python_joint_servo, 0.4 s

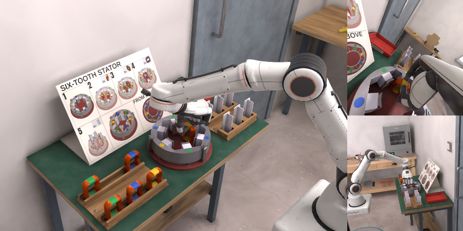R joints -27 32 87 -72 102 95, 624 110 63, 1 -14 -99, 5 -99 14, 6, tips 25 46 154, 26 81 157, 9 64 89, -14 61 79, -31 60 72. Torso joints 388. Base. Camera -103 924 961, 56 -56 -61, -68 -73 4
arm.servo_j([-0.476, 0.561, 1.516, -1.260, 1.785, 1.666])
arm.gripper.move(0.006)
arm.move_thumb(0.025, 0.046, 0.154)
arm.move_index(0.026, 0.081, 0.157)
arm.move_middle(0.009, 0.064, 0.089)
arm.move_ring(-0.014, 0.061, 0.079)
arm.move_little(-0.031, 0.060, 0.072)
torso.move(0.388)
base.move(0.000, 0.000, 0.000)

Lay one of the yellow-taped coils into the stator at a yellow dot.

arm.servo_j([-0.452, 0.545, 1.545, -1.258, 1.757, 1.671])
arm.gripper.move(0.000)
arm.move_thumb(0.026, 0.060, 0.148)
arm.move_index(0.028, 0.067, 0.150)
arm.move_ring(-0.015, 0.061, 0.079)
